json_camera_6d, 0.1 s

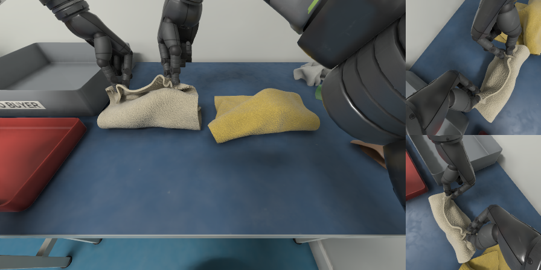R -67 -126 319, 0 95 32, -47 -28 83, 0, tips 15 31 125, 23 47 125, 6 46 125, -10 43 56, -22 42 51. L -198 -115 341, -1 95 31, -50 26 -83, 0, tips 19 -40 124, 26 -53 127, 4 -48 122, -10 -43 56, -22 -42 51. Base. Head 0 20. Camera 1035, 0 -66 -75
{"right": {"position": [-0.067, -0.126, 0.319], "rotation": [-0.880, 0.156, -0.448, -0.474, -0.282, 0.834], "gripper": 0.000, "thumb": [0.015, 0.031, 0.125], "index": [0.023, 0.047, 0.125], "middle": [0.006, 0.046, 0.125], "ring": [-0.010, 0.043, 0.056], "little": [-0.022, 0.042, 0.051]}, "left": {"position": [-0.198, -0.115, 0.341], "rotation": [0.868, 0.161, -0.470, -0.497, 0.263, -0.827], "gripper": 0.000, "thumb": [0.019, -0.040, 0.124], "index": [0.026, -0.053, 0.127], "middle": [0.004, -0.048, 0.122], "ring": [-0.010, -0.043, 0.056], "little": [-0.022, -0.042, 0.051]}, "base": [0.000, 0.000, 0.000], "head": [0.001, 0.348]}

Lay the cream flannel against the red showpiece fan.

{"right": {"position": [-0.066, -0.119, 0.338], "rotation": [-0.888, 0.151, -0.435, -0.460, -0.282, 0.842], "gripper": 0.000, "thumb": [0.019, 0.069, 0.107], "index": [0.018, 0.031, 0.116], "middle": [0.004, 0.031, 0.115], "ring": [-0.011, 0.043, 0.056], "little": [-0.022, 0.042, 0.051]}, "left": {"position": [-0.199, -0.109, 0.361], "rotation": [0.868, 0.162, -0.470, -0.497, 0.264, -0.827], "gripper": 0.000, "thumb": [0.020, -0.072, 0.107], "index": [0.018, -0.032, 0.117], "middle": [0.005, -0.039, 0.117], "ring": [-0.010, -0.043, 0.055], "little": [-0.021, -0.041, 0.051]}, "base": [0.000, 0.000, 0.000], "head": [0.000, 0.348]}
